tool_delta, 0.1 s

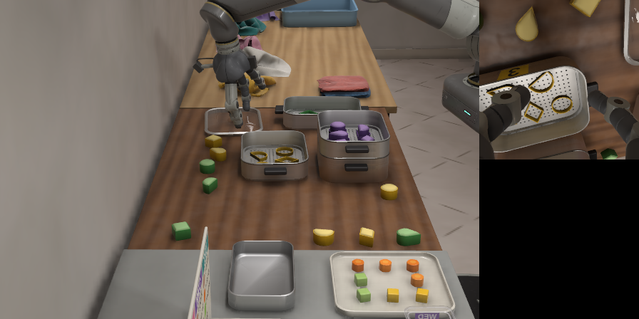R -9 658 1905, 17 98 12, 24 -16 96, 65, tips 0 -45 179, 30 125 157, 0 44 180, -30 124 157. Base. Camera 788, -1 39 92, 100 2 0

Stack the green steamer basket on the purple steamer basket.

R500500500500500500587t500431482i500494503m500570484r500495503 B500500500
